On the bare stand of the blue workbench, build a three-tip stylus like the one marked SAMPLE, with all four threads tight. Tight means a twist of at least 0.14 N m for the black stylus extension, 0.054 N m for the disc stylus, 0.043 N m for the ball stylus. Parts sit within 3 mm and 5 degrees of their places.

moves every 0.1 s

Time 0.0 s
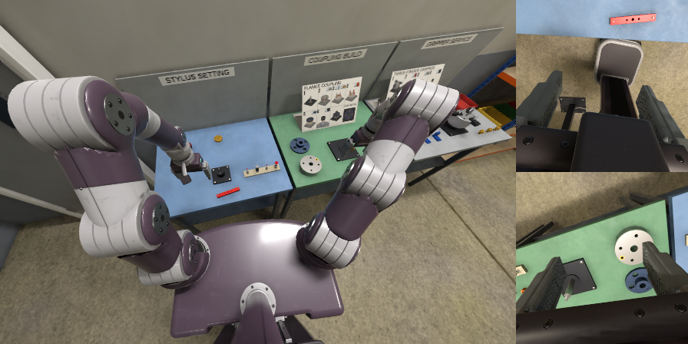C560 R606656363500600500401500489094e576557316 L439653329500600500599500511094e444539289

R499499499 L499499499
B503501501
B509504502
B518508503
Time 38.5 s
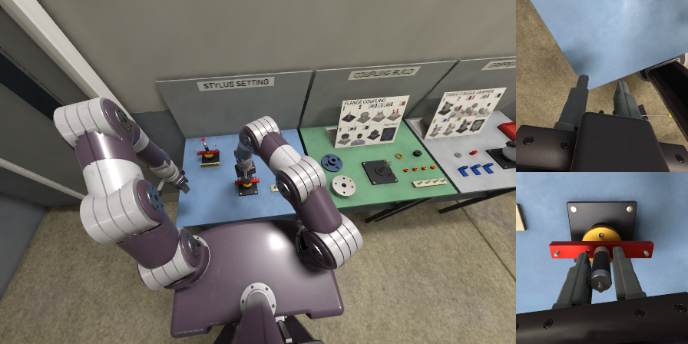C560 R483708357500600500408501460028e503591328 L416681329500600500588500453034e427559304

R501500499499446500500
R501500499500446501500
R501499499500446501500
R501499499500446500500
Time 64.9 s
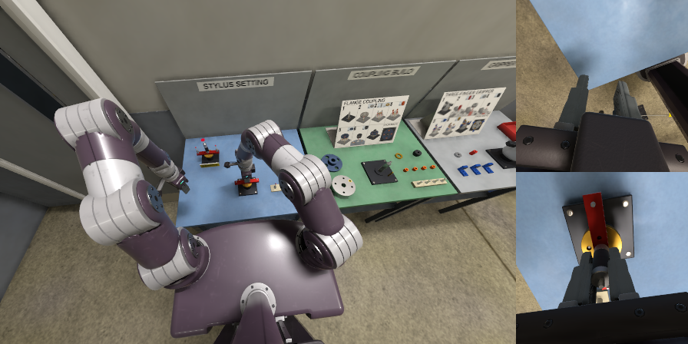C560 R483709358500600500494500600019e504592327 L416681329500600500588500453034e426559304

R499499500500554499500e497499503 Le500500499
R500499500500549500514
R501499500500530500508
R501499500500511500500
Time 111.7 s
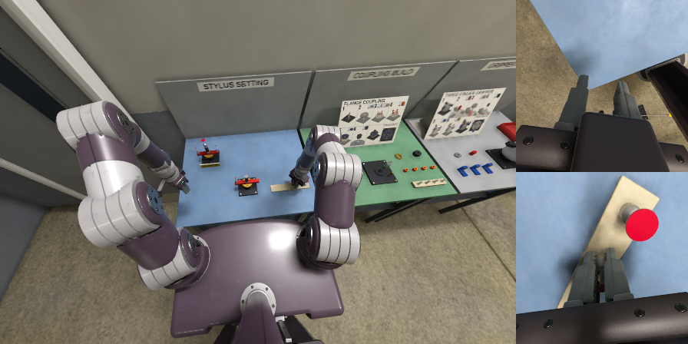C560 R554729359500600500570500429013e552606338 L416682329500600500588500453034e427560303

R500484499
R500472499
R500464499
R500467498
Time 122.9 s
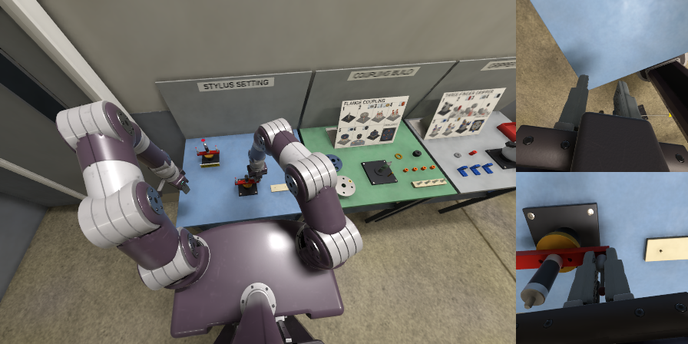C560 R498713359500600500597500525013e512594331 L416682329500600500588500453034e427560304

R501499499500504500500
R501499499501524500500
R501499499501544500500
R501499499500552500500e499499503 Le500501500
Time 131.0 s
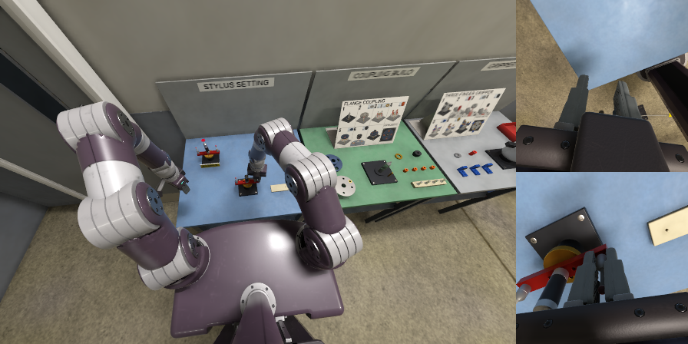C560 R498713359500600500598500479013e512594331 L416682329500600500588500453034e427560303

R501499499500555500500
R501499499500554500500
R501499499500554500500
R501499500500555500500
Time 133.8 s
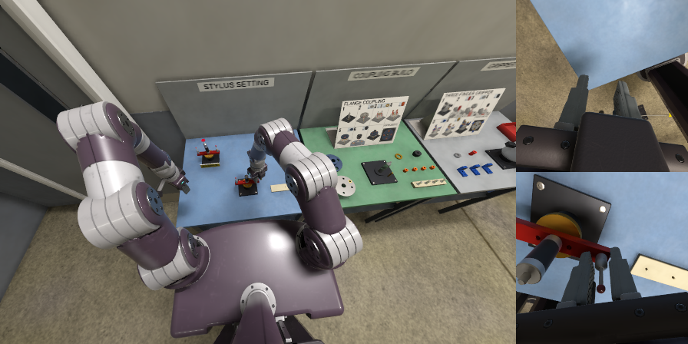C560 R498713359500600500579500561022e512594331 L416682329500600500588500453034e427560303

R501500499500487500500
R501500499500465500500
R501499499500450500500
R501499499500446501500
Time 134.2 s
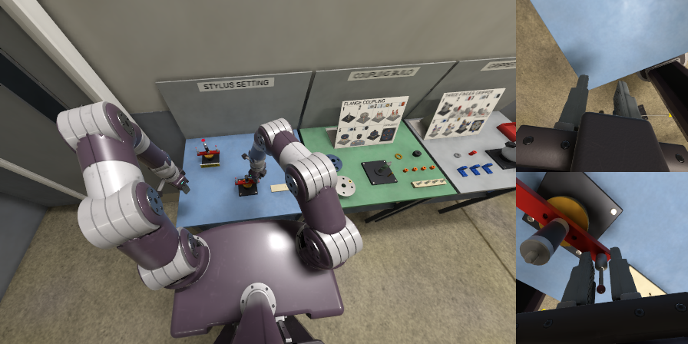C560 R498713359500600500543500590022e512594331 L416682329500600500588500453034e427560303

R501499499500446501500
R501499499500446500500
R501499499500446500500
R501499499500446500500
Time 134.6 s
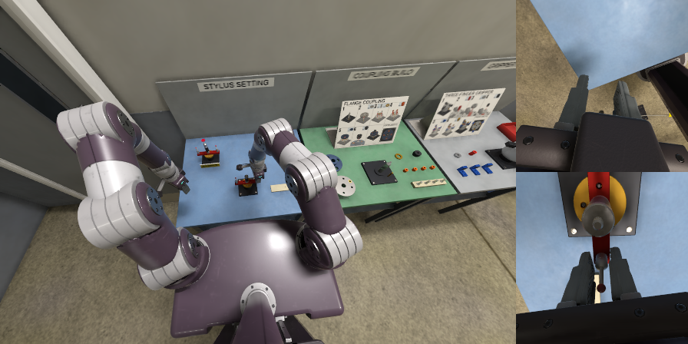C560 R498713359500600500462500593022e512594331 L416682329500600500588500453034e427560303

R501499499499446500500
R501500499499445500500
R501500499500446501500
R501499499500447501500
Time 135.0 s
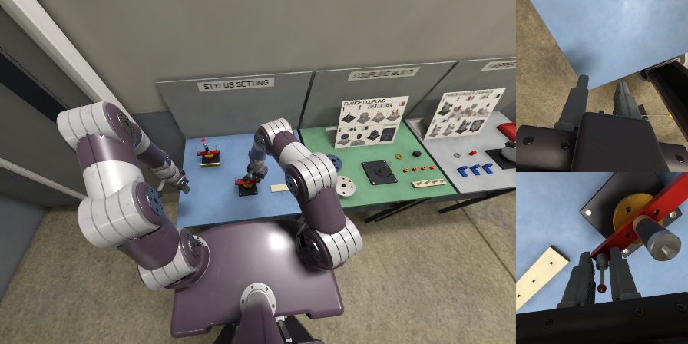C560 R498713359500600500406500534022e513594331 L416682329500600500588500453034e427560303

R501499499500445500500
R501499499500446500500
R500499499500446500500
R501499499500446500500
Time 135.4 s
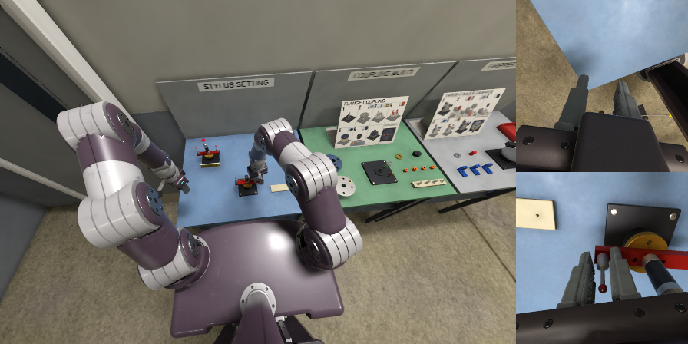C560 R498713359500600500412500453022e512594331 L416682329500600500588500453034e427560303

R501499499500446500500
R501499499500446500500
R501499499500445500500
R501499499500446500500
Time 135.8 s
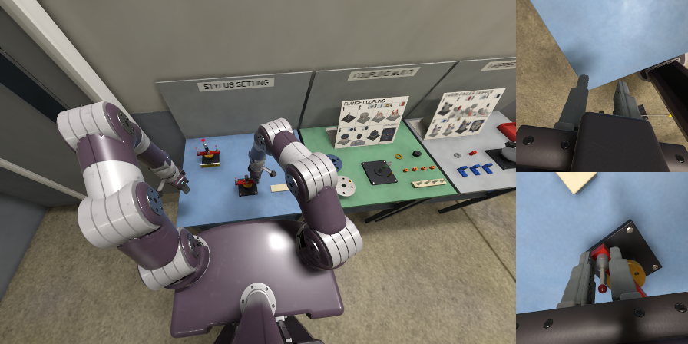C560 R498713359500600500476500403022e513594331 L416682329500600500588500453034e427560303

R501499499500446500500
R501499499500446500500
R501499499500446500500
R501500499500446500500
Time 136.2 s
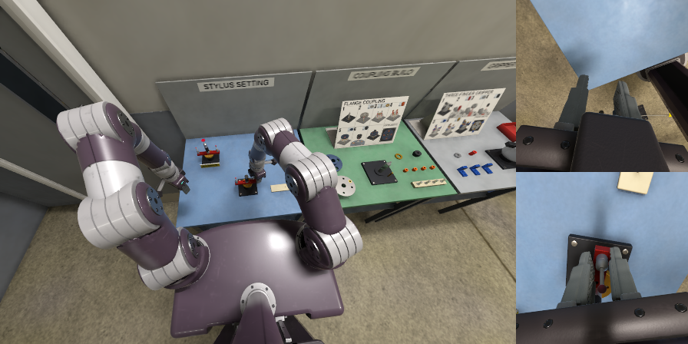C560 R498713359500600500556500417022e512594331 L416682329500600500588500453034e427560303

R501500499500446500500
R501499500500446500500
R500499500500446501500
R500499499500445501500
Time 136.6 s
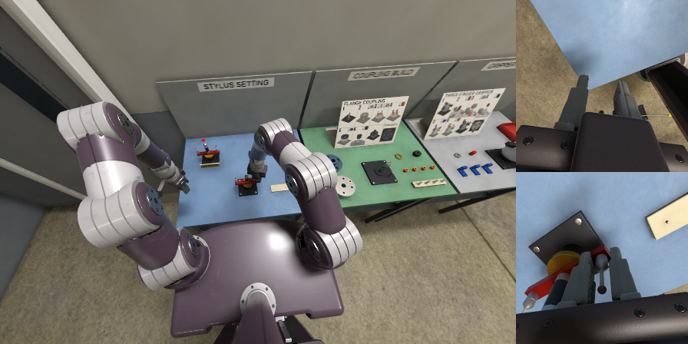C560 R498713360500600500599500486022e512594331 L416682329500600500588500453034e427560303

R501499499500458500500
R501499499500480500500
R501499499
hold
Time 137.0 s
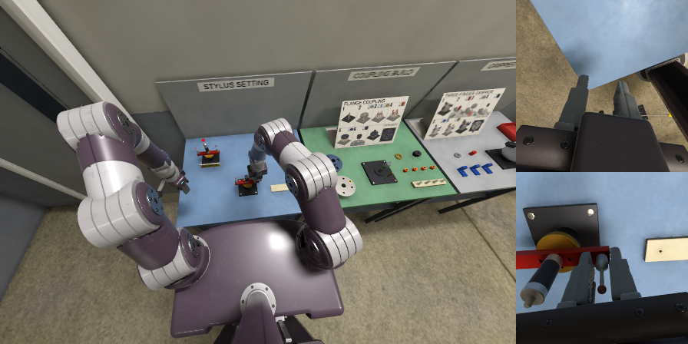C560 R498713359500600500597500525022e512594331 L416682329500600500588500453034e427560303

hold
R501499499500501500478
hold
hold
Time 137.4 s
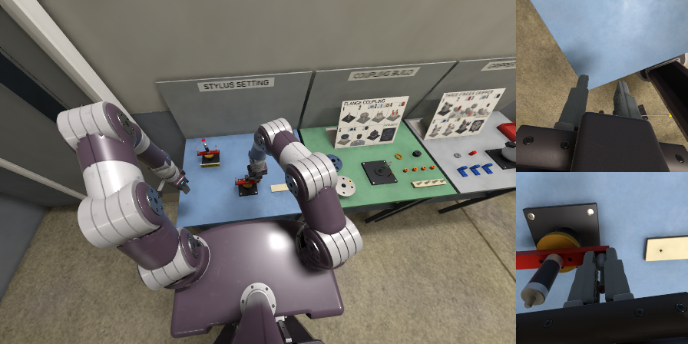C560 R498713359500600500597500524013e513594331 L416682329500600500588500453034e427560303

hold
R501499499500512500500
R501499499500534500500
R501499499500550500500
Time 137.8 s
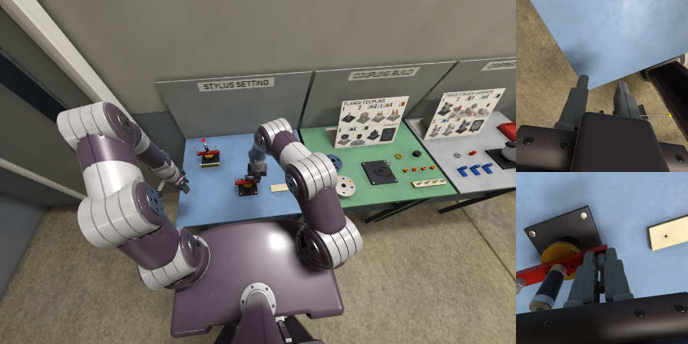C560 R498713359500600500599500490013e512594331 L416682329500600500588500453034e427560303

R501499499500554500500
R501499499500554500500
R501499500500554499500
R501499500500554499500
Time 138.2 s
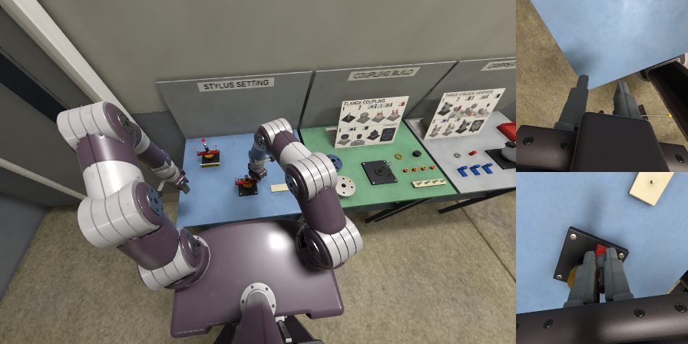C560 R498713359500600500559500419013e513594331 L416682329500600501588500453034e427560303

R501499500501554500500
R501499500500554500500
R501499500500554499500
R501499500500555499500
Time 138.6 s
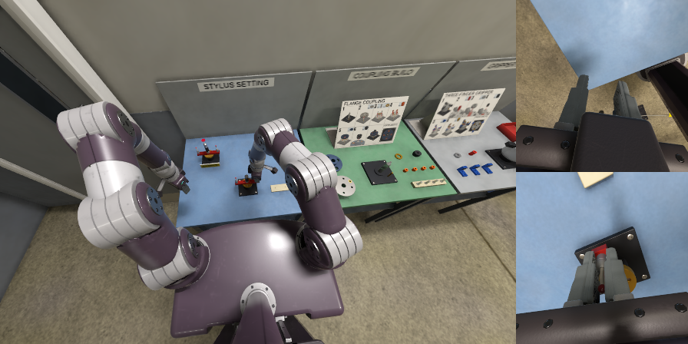C560 R498713360500600500479500402013e513594331 L416682329500600500588500453034e427560304

R501499500500554500500
R501499500501554500500
R501499500501555500500
R501499500500554500500
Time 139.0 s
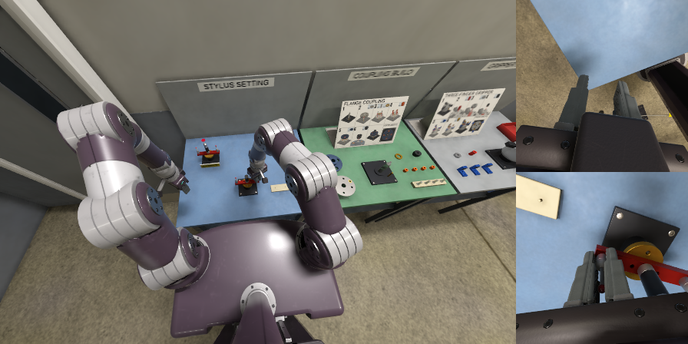C560 R498713359500600500413500451013e513594331 L416682329500600500588500453034e427560304

R501499500500553500500
R501499500501554500500
R501499500501554500500
R501499500500554499500
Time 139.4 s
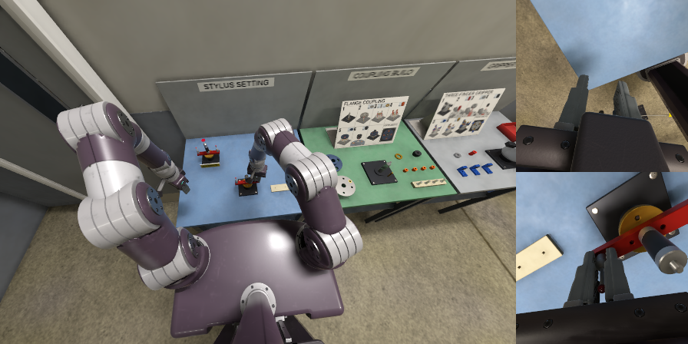C560 R498713359500600500405500531013e513594331 L416682329500600500588500453034e427560304

R501499500500554499500
R501499500501554500500
R501499500501554500500
R502499500501554499500
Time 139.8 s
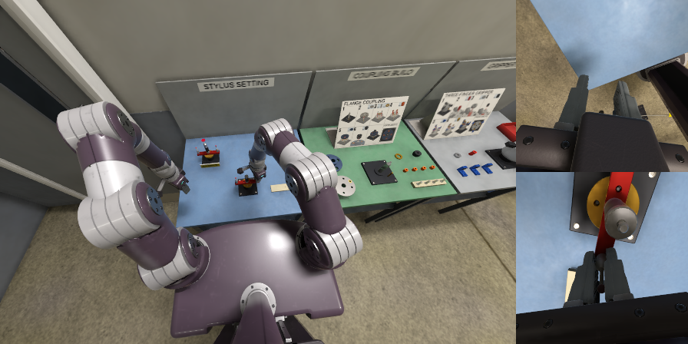C560 R498713360500600500460500592013e513594331 L416682329500600500588500453034e427560304

R502499500501554499500
R501499500500554499500
R501499500500554500500
R501499500501554500500
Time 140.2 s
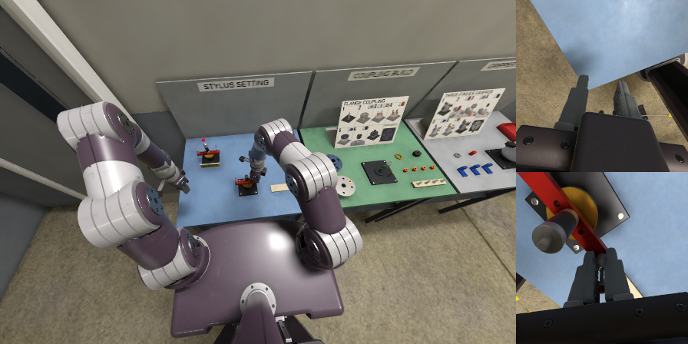C560 R498713360500600500541500591013e513594331 L416682329500600501588500453034e427560304

R501498500501554499500
R501498500501541499514
R501498499501519500509
R502499498500505500500
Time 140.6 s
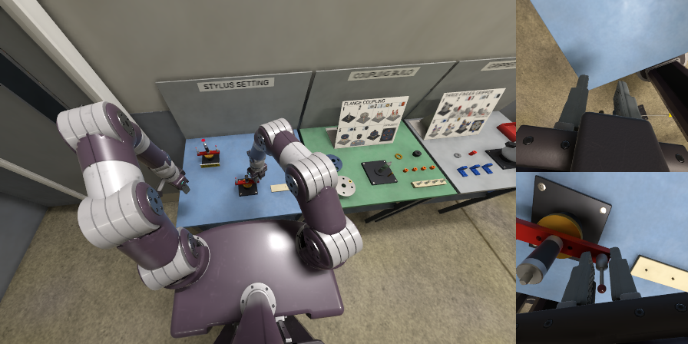C560 R498713360500600500579500561022e513594330 L416682329500600500588500453034e427560303

hold
R501500499500487500500
R501500499500465500500
R501499499500450500500
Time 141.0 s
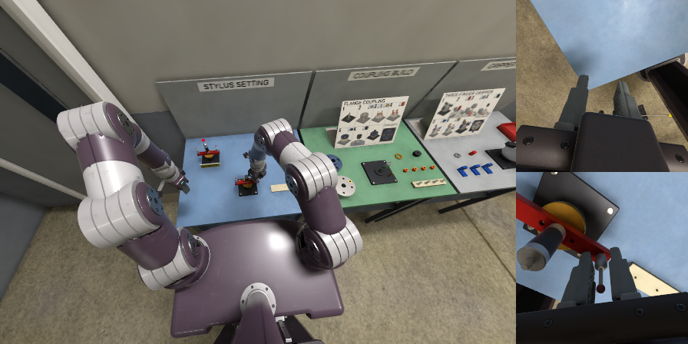C560 R498713360500600500553500585022e513594331 L416682329500600500588500453034e427560303

R501499499500446500500
R501499499500446501500
R501500498499446501500
R501499499499446500500
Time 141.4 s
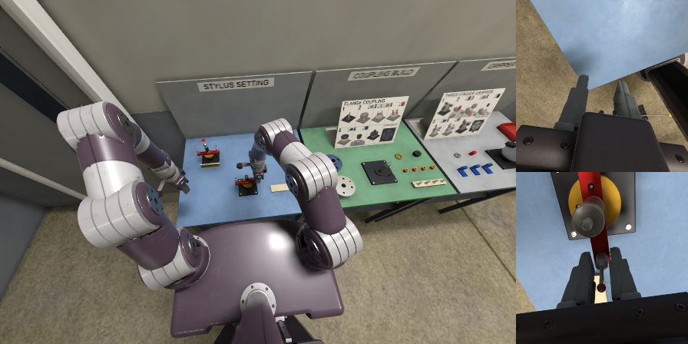C560 R498713359500600500472500596022e513594331 L416682329500600500588500453034e427560303

R501499499500446500500
R501499499500446500500
R501499499500446500500
R500499499500447501500
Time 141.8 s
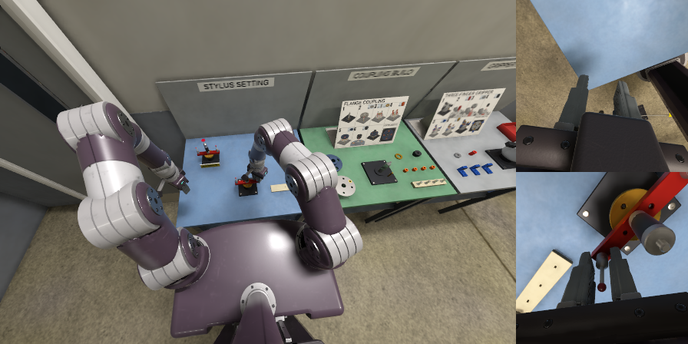C560 R498713360500600500410500544022e513594330 L416682329500600500588500453034e427560303

R501499499499446501500
R501500499500445500500
R501500499500446500500
R501499499500446500500
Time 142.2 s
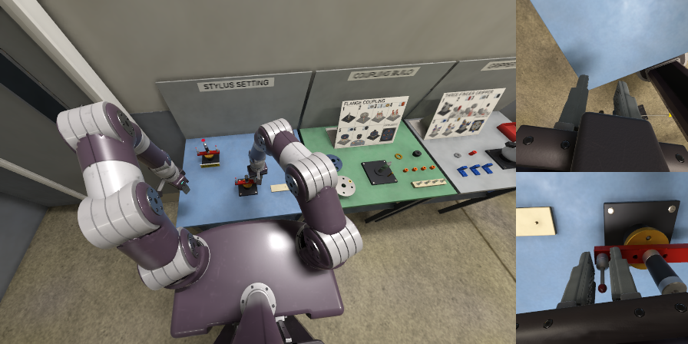C560 R498713359500600500407500462022e513594331 L416682329500600500588500453034e427560303

R501499499500446500500
R501499499500446500500
R501499499500446500500
R501499499500446500500
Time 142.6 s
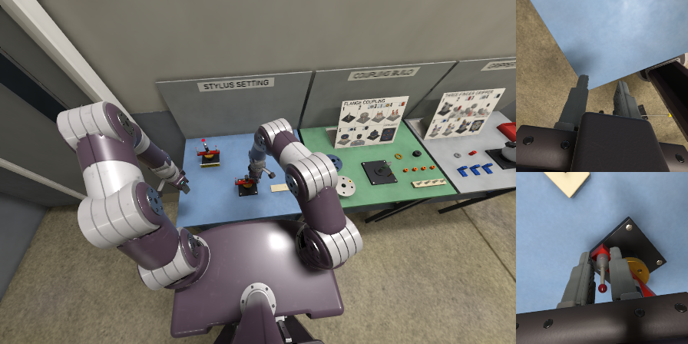C560 R498713359500600500466500406022e513594331 L416682329500600500588500453034e427560303

R501499499500446500500
R501499499500446500500
R501499499500445500500
R501499499500445500500
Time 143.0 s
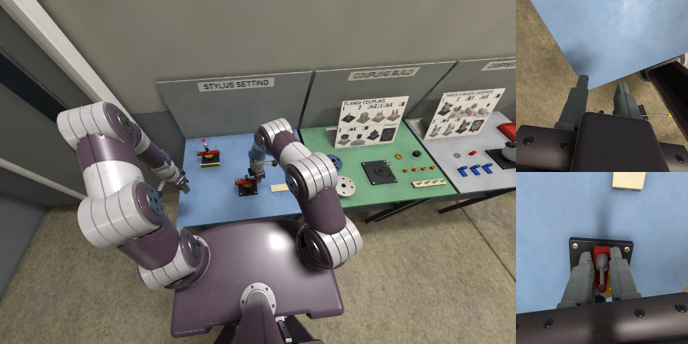C560 R498713359500600500547500412022e512594330 L416682329500600500588500453034e427560303

R501499499500446500500
R501499499499446500500
R501500499499447501500
R500500500500446501500
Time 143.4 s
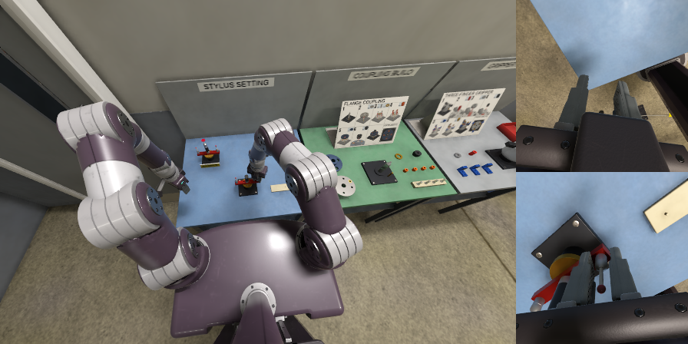C560 R498713359500600500597500475022e513594331 L416682329500600500588500453034e427560303

R500499500500445501500
R501498499500458500500
R501499499501481500500
hold
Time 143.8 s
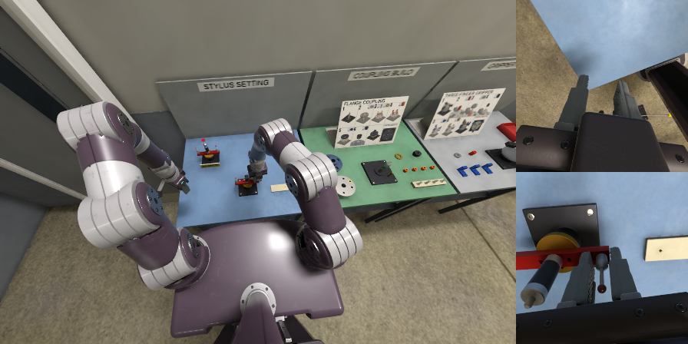C560 R498713359500600500597500524022e512594331 L416682329500600500588500453034e427560303

R501499499
hold
R501499499500500500478
hold
hold
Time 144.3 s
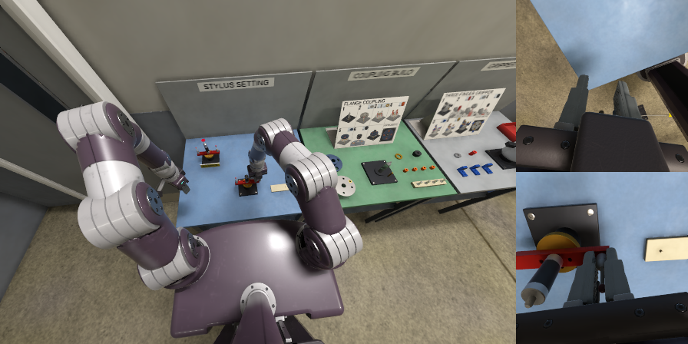C560 R498713359500600500597500524013e512594330 L416682329500600500588500453034e427560303

hold
R501499499500513500500
R501499499500535500500
R501499499500548500500
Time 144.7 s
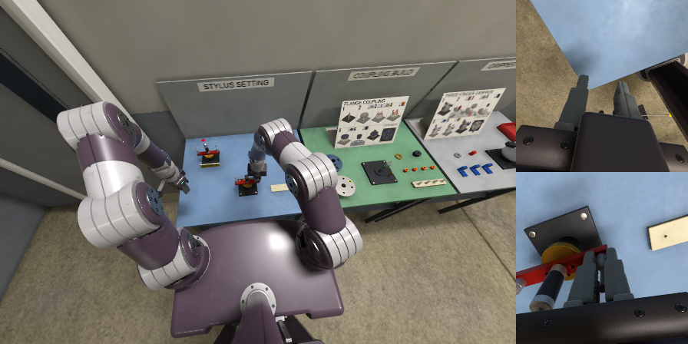C560 R498713359500600500599500490013e512594330 L416682329500600500588500453034e427560303

R501499499500552500500
R501499499500554500500
R501499499500554500500
R501499499500553500500
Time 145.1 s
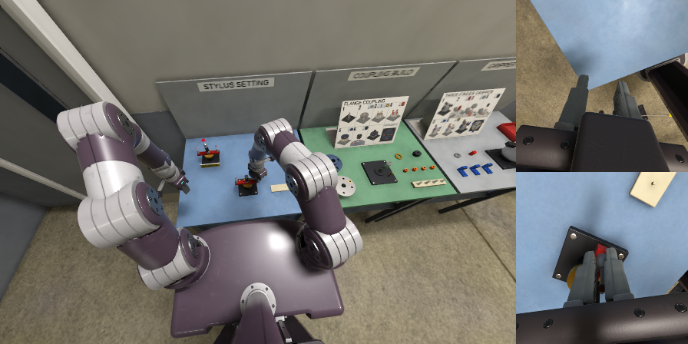C560 R498713359500600500560500420013e513594331 L416682329500600500588500453034e427560303

R501499499500553500500
R501499499500553499500
R501499499500553499500
R501499500501554500500
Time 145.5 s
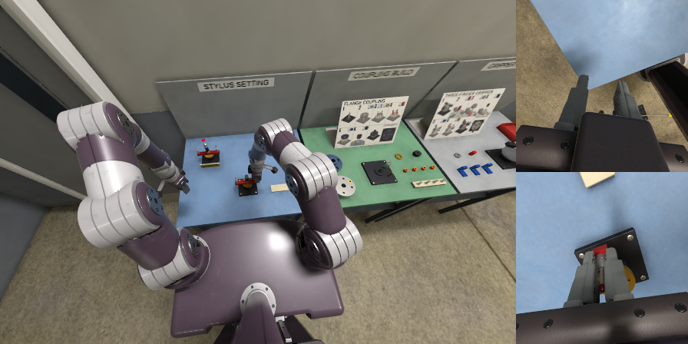C560 R498713359500600500482500402013e513594331 L416682329500600500588500453034e427560303

R501499500500553500500
R501499500500553500500
R501499500501553500500
R501499500501554500500
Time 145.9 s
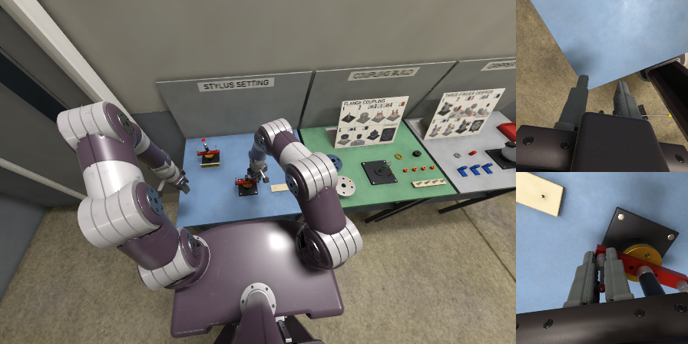C560 R498713360500600500416500446013e513594331 L416682329500600501588500453034e427560304

R501499500500554500500
R501499500500554500500
R502499499500554500500
R501499499500554500500
